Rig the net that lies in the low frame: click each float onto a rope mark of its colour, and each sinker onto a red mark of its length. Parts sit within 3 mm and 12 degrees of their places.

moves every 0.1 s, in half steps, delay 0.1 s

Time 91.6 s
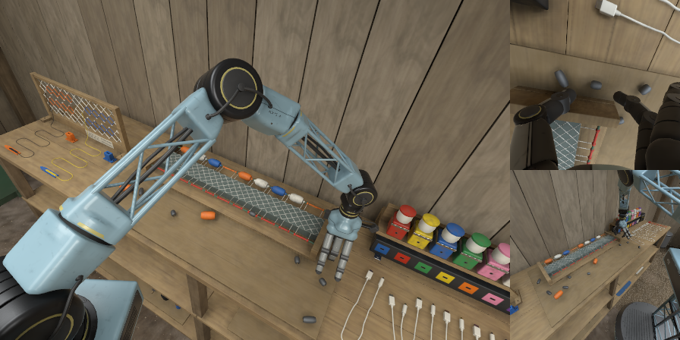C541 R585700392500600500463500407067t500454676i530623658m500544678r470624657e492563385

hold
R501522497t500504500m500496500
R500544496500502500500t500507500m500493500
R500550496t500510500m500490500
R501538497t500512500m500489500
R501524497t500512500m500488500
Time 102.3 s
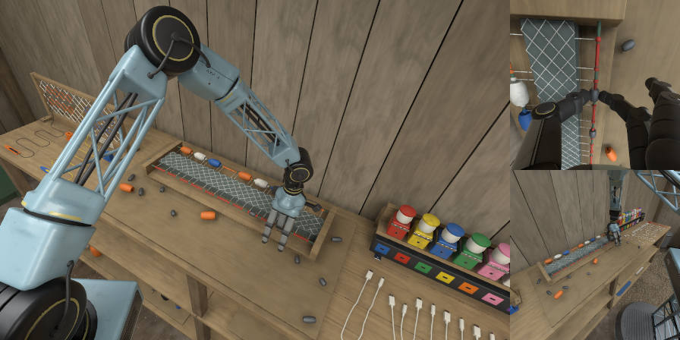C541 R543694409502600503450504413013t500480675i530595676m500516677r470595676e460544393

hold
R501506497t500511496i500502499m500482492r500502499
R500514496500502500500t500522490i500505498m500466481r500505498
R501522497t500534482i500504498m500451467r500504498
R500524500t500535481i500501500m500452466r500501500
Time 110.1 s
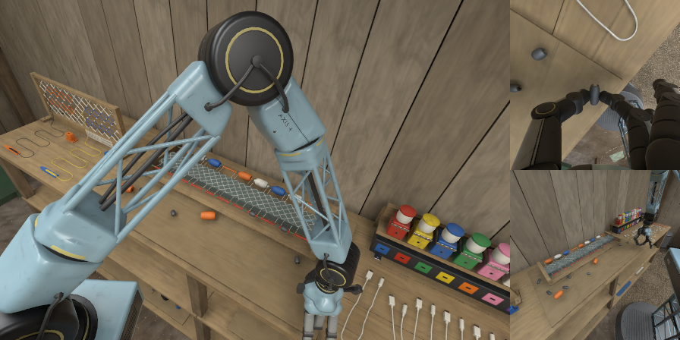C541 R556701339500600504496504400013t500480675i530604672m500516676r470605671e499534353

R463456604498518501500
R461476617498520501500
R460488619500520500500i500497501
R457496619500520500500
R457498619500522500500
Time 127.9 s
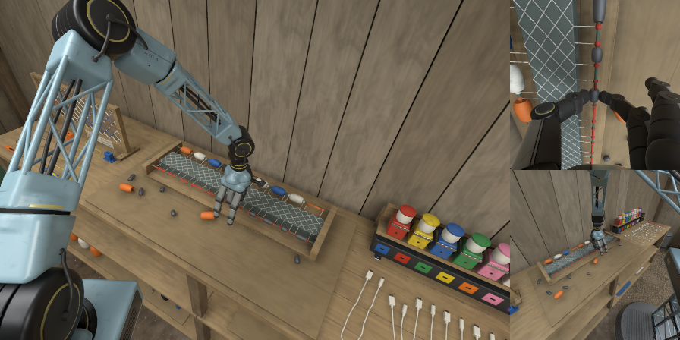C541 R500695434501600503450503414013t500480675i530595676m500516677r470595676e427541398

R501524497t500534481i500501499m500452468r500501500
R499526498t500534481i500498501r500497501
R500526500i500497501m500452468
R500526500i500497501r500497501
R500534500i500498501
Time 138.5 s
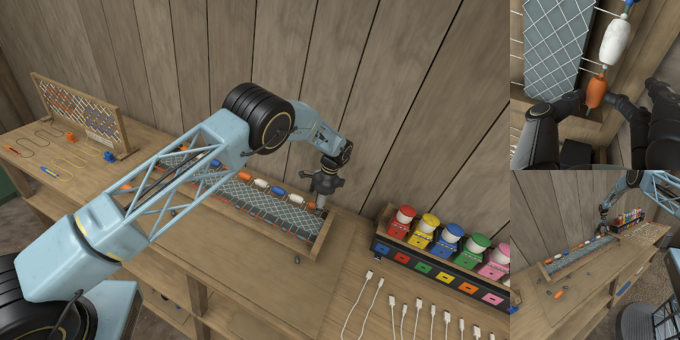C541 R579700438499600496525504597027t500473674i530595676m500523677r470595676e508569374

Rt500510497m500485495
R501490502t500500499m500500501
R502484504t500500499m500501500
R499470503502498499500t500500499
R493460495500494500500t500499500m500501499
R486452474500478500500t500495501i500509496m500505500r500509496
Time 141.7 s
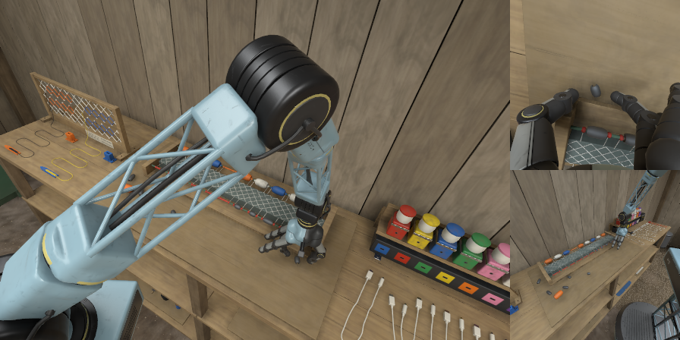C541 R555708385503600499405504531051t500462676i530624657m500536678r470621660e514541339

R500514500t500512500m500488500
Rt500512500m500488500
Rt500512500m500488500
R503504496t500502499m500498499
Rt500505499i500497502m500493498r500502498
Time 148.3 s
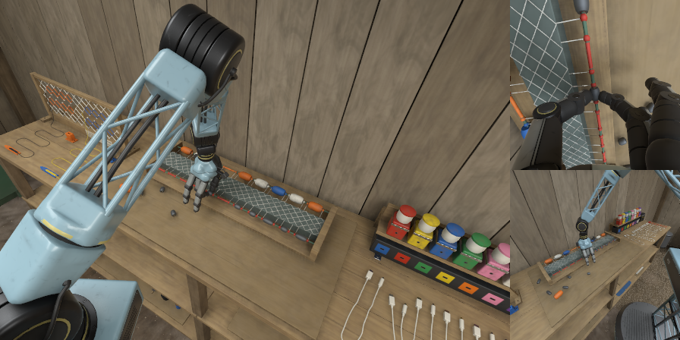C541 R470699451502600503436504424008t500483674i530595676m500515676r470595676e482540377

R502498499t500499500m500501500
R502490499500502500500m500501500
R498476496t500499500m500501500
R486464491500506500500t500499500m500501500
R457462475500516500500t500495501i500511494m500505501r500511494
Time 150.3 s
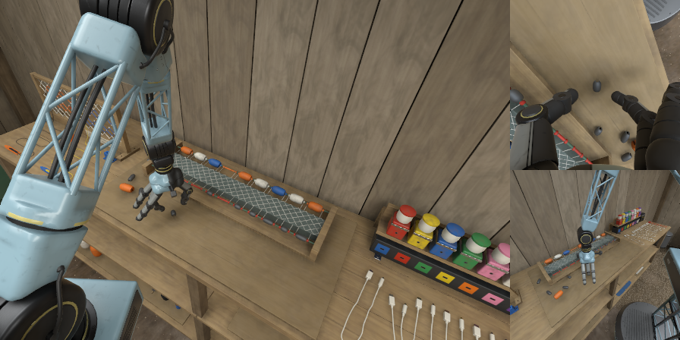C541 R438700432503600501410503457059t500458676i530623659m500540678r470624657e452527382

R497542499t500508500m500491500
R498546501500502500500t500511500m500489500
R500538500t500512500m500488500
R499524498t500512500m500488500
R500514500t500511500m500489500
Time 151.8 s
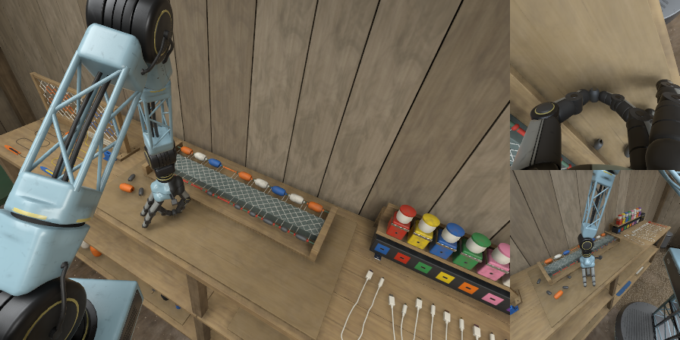C541 R437709432503600501409503458013t500479675i530609669m500516677r470607671e450534388

R496442518500492500500
R492428536500486500500
R487434559500476500500i500496502r500497502
R482454580498468501500i500495502r500495503
R482476592498464501500
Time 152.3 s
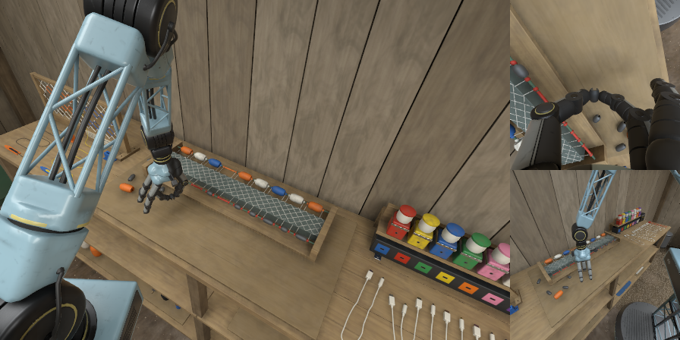C541 R435694441503600502416504446013t500479675i530601673m500516677r470607671e454527381

R482490594500464500500i500496502r500498501
R481496590502464499500i500496502r500498501
R480500588502464499500
R482502585500466500500
R485504577501470502500r500498501
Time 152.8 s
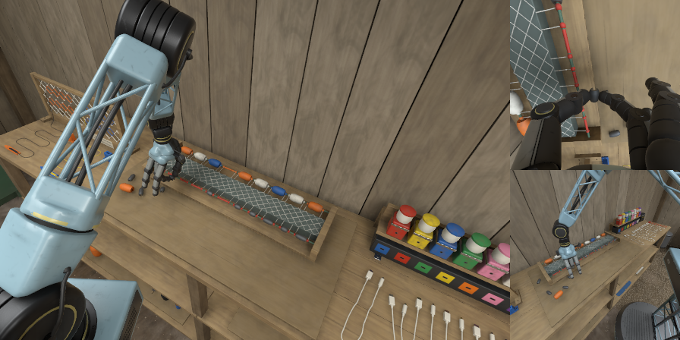C541 R429692467502600502440503420013t500479675i530595676m500516677r470602673e460541390

R489506556503478501500
R491508534502486499500
R494506515502494499500
R497504506r500498501
R501502502503500501500
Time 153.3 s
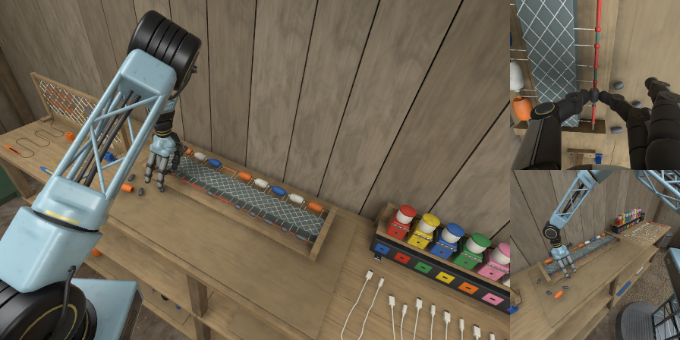C541 R427694475502600502450503414013t500479675i530595676m500516677r470601674e460547395

hold
hold
hold
R499506498500502500500t500511496i500502499m500483493r500500499
R498514496500504500500t500522490i500505497m500468483r500502498
R498522496t500534482m500453468r500501499
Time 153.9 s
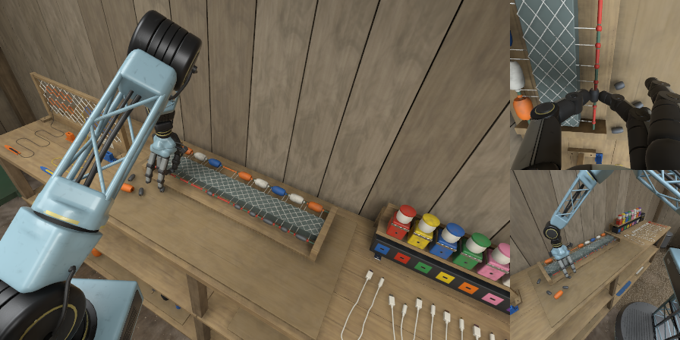C541 R427695475502600503449503414012t500480675i530595676m500515677r470599675e460548395

R499524498t500534481i500501499m500453468r500498501e503518510
R500526500t500534481i500498501m500453467r500496502
R500526500i500497502r500496502
R500526500i500497502r500497501
R499530498t500533482m500452467
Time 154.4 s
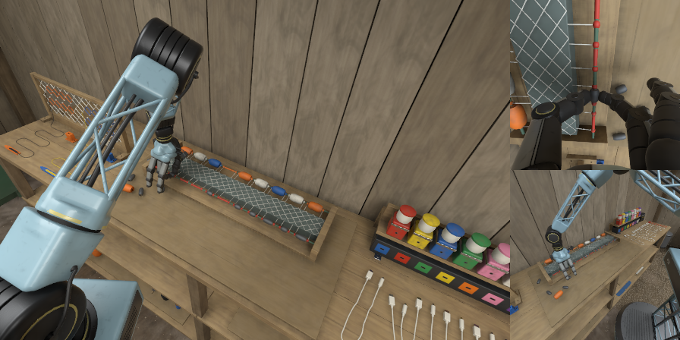C541 R427700475502600503449504414010t500481674i530597675m500515676r470596675e461551397

R501532497
hold
R501516497
R501502497
R499496498
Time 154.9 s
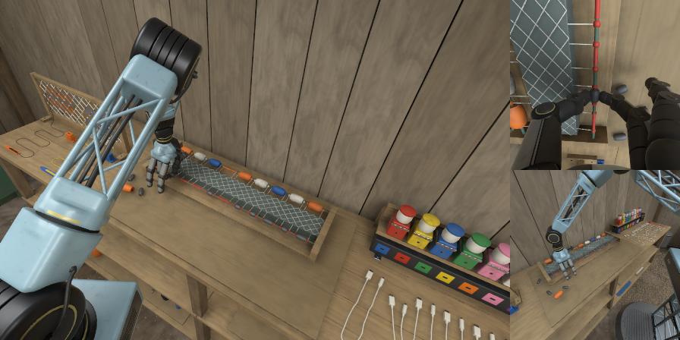C541 R427700475502600504448504414010t500482674i530595676m500515676r470595676e460551397

R499494498
R502494499
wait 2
R502496499t500518492m500473487
Rt500499500m500499500
R502492499m500500499
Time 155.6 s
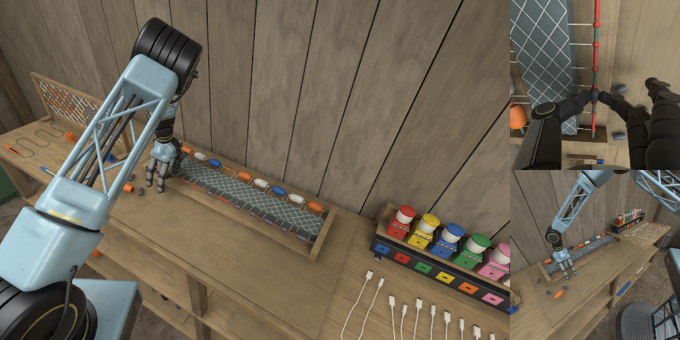C541 R427700475502600503449504414011t500481674i530595676m500516676r470595676e461551397

R501486497t500499500m500500499
R499476498m500500499
R489468497t500498500i500504498m500503500r500504498
R459466488500496500500t500492501i500516491m500508501r500515492
R424468477500490500500t500488501i500522487m500512502r500517491
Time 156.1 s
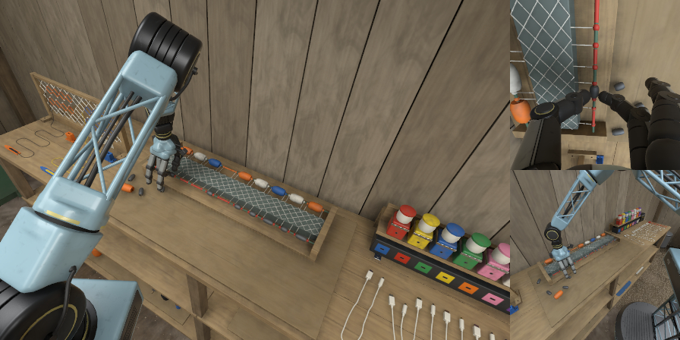C541 R426694475502600503449504414015t500479674i530597675m500517676r470597675e459546394

R397476469499486498500t500486501i500519488m500514502r500520487
R385488464499484498500t500486501i500514489m500514501r500516489
R382500464500484500500t500486501i500509493m500513501r500512491
R384508463498486501500t500487500i500506495m500513500
R396520468498486501500t500487500m500512500r500502498
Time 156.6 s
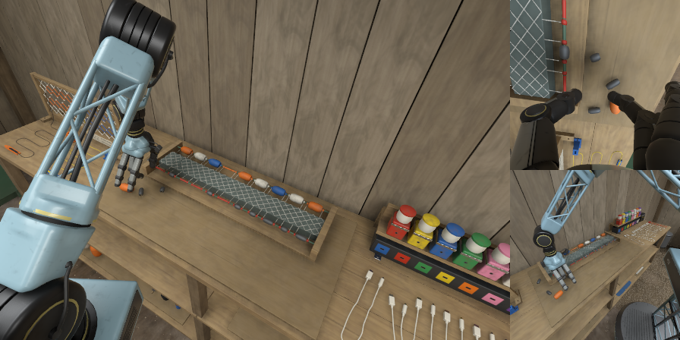C541 R401690467502600503459504409049t500463676i530621660m500535678r470622659e447541395

R412530472500488500500i500501499m500509500
R445534482500492500500r500501499
R473530492r500503497
R493522499
Rm500501500
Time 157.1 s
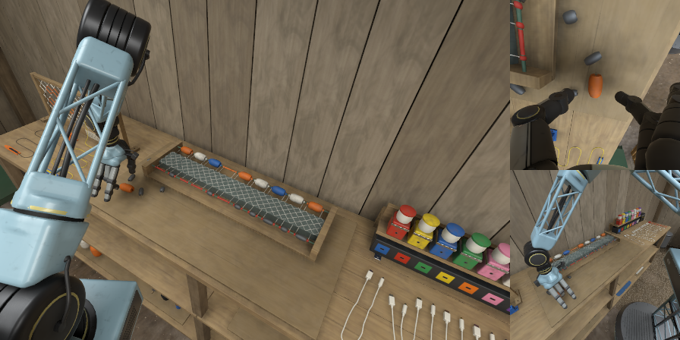C541 R382698461502600503467503406074t500450676i530624657m500547678r470622659e435545400

R502502499
R502500499
hold
hold
hold
R501522502t500502500m500498500r500503497e506516511
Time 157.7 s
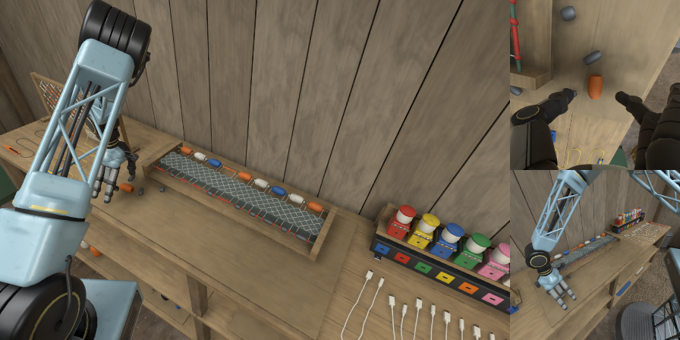C541 R382699461502600503467503406075t500450676i530624657m500548678r470622659e435545400

R501542502500502500500t500505500m500495500
R501548502t500509500m500491500
R498536501501502502500t500511500m500489500r500503497
R500522500t500512500m500489500
R502512499t500512500m500488500
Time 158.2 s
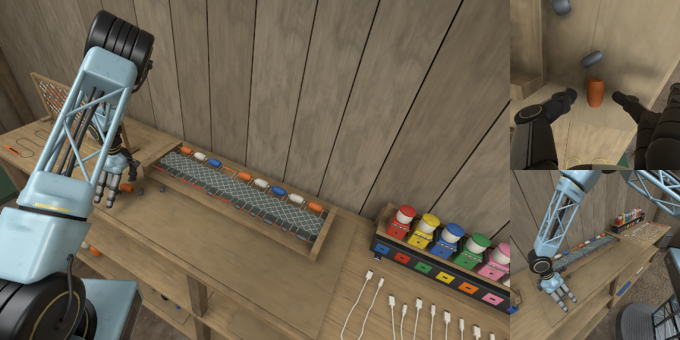C541 R382708461501600503465503406057t500459676i530624657m500538678r470621660e435552404

Rt500512500m500488500
Rt500512500m500488500
R498500501t500501500m500498500
Rt500504499i500498502m500494498r500502498
Rt500507498i500493506m500489496r500499501
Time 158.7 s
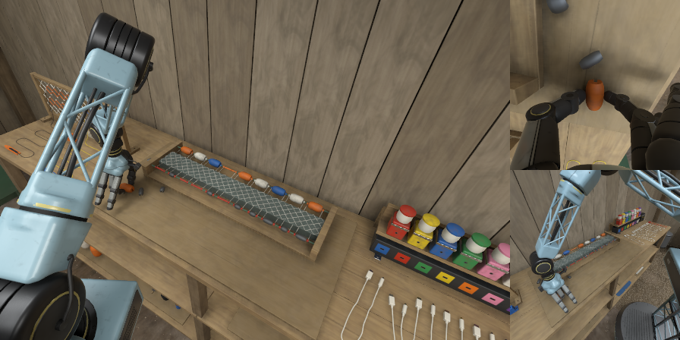C541 R382709461501600503465503406032t500471676i530624657m500526678r470621660e434552404

Rt500510497m500485495r500495504
R500496500i500492506r500493505
R500490500t500510497i500492506r500492506
R502474499i500492506r500492506
R504456500500504500500i500492505r500492505
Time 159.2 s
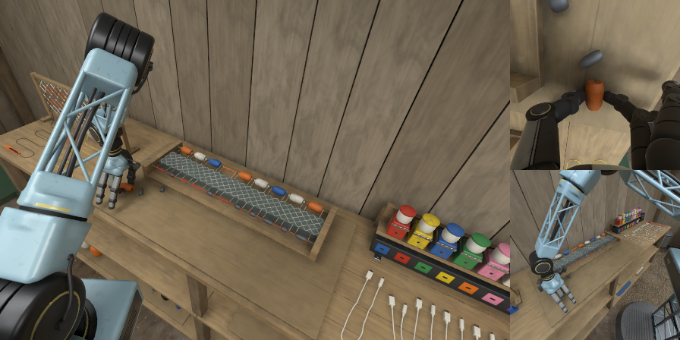C541 R382708461501600503465503406028t500472675i530614666m500523677r470612667e435550403

R518432504500516500500i500492505r500495503
R534420509499530498500i500492505
R552430513500546500500i500492505r500496502
R566452517498558501500
R574474519498564501500r500495503
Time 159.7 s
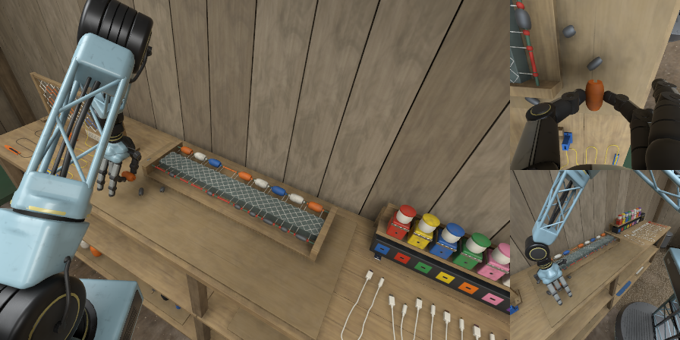C541 R390691463502600503443504418028t500472675i530602674m500523677r470604672e439539395

R572486520500566500500r500495502
R574496519500566500500
R574498519499566498500
R577500520499564498500r500496502
R576500518500564500500
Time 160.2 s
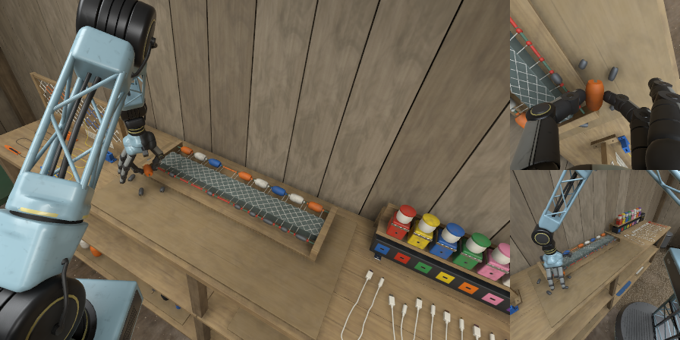C541 R410688469503600501406503465028t500472675i530600675m500523677r470598675e441537393

R577500520500566500500
R577500520500566500500
R574500519499566498500
R574500519501564497500
R572500520502564499500
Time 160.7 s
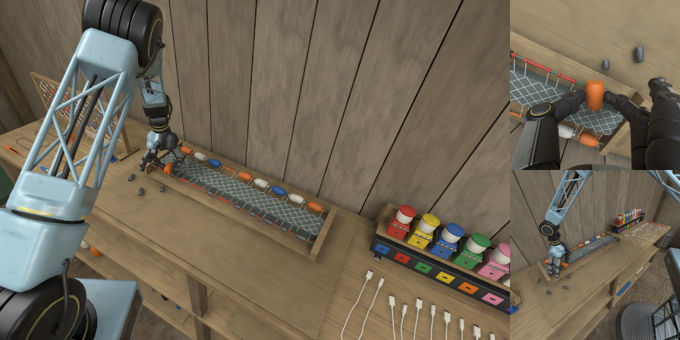C541 R428688473503600499402503519028t500472675i530600675m500523677r470595676e444538393

R572500520502566499500
R574498519500566500500
R575500516500566500500
R576500518500566500500
R574500519500564500500
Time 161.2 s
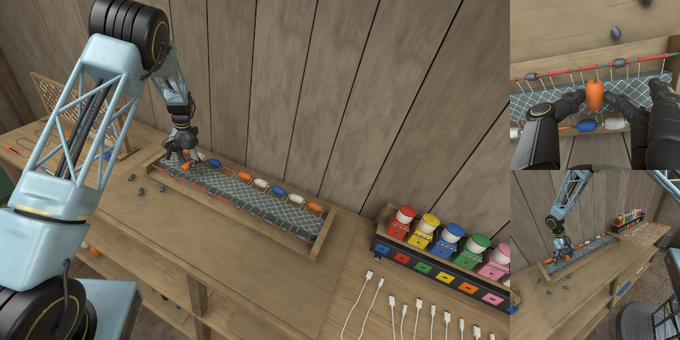C541 R449688479502600497435503576028t500472675i530600675m500523677r470595676e447541395

R574500519500564500500
R576500518502566499500
R577500520502566499500
R574500519500566500500
R574500519500566500500
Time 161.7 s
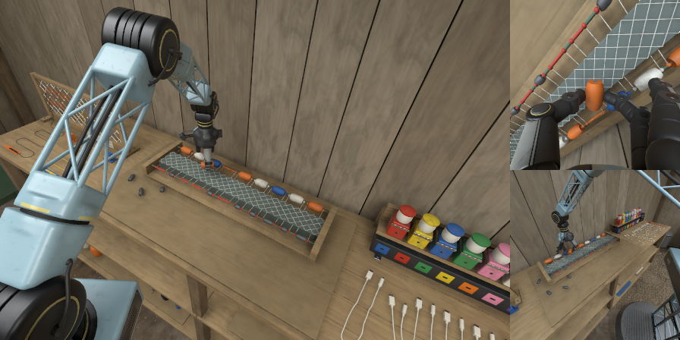C541 R469688484500600497489503599028t500472675i530600675m500523677r470595676e451547398

R574502519500564500500
R571504518502560499500
R565510515502556499500
R547514511502542499500
R528516505500524500500
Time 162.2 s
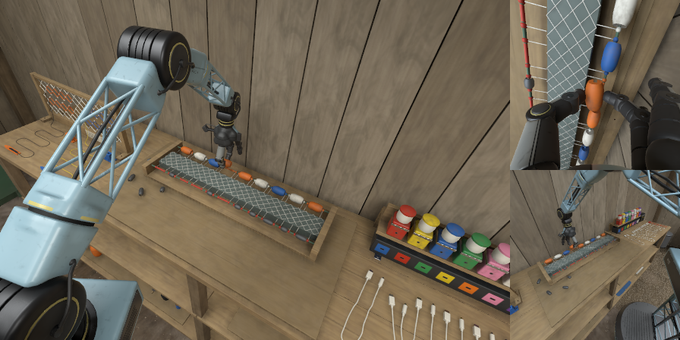C541 R487690489498600497543503590028t500472675i530600675m500523677r470595676e455555402

R513514502500510500500
R504508503
R502504499
hold
R502500499500502500500
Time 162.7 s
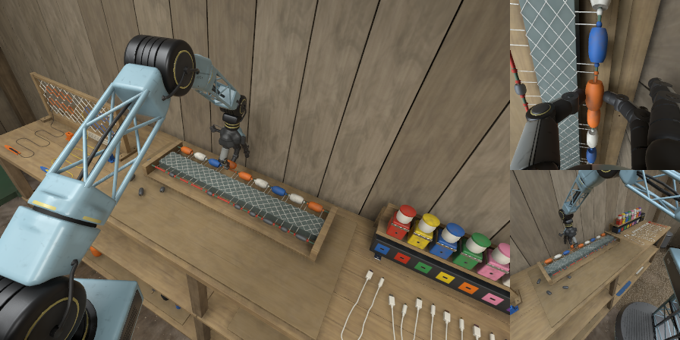C541 R489692489498600497550503587028t500472675i530600675m500523677r470595676e455557402

hold
R498500501500500500500
hold
hold
R496508502t500519493i500502498m500474490r500504498
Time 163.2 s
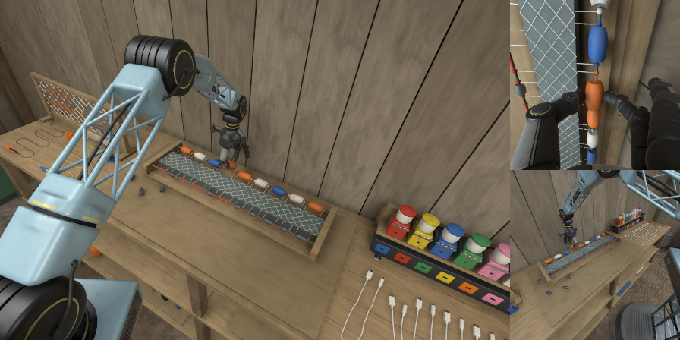C541 R489692489498600497550503587028t500472675i530600675m500523677r470595676e455557402

R496516505t500531487i500503498m500457478r500505497
R497528504t500536482i500500499m500449470r500503498
R501532502t500536482i500496501m500449469r500499500
R500534500t500536482i500495502m500449469r500497501
R500534500i500496502
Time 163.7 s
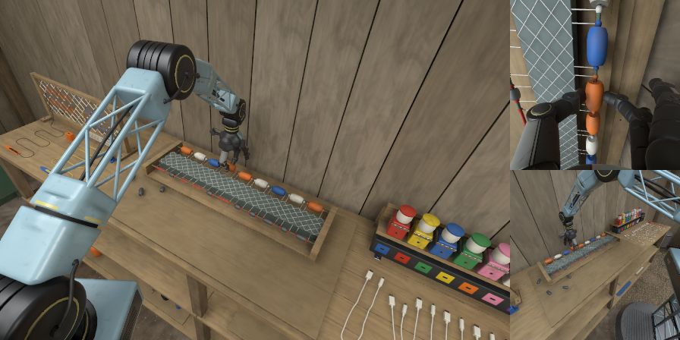C541 R489698490498600497550504587025t500474675i530598674m500523677r470598675e456562405

R500534500r500498501
R500536500
R498540501
R498536501
R498520501
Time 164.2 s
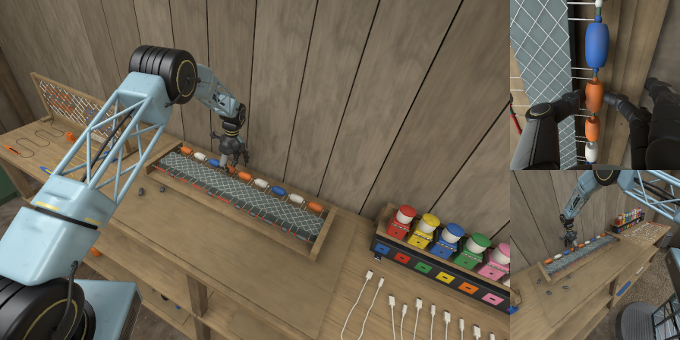C541 R489701490498600498550503587025t500474674i530595676m500522676r470595676e456563405

R499502498
R499496498
R500494500
R498494501
R498494501i500499500m500448468r500499501
